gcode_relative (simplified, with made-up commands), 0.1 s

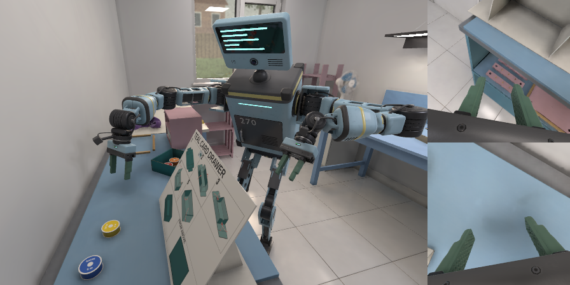R 730 -311 93, 25 1 -97, 0 -100 -1, 78. L 486 247 145, 68 -20 -70, -28 -96 0, 40. Base. Camera 1130 364 509, -79 -49 -38, -53 85 1

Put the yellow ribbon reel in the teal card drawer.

M100 (base) 11.3 13.1 -0.2
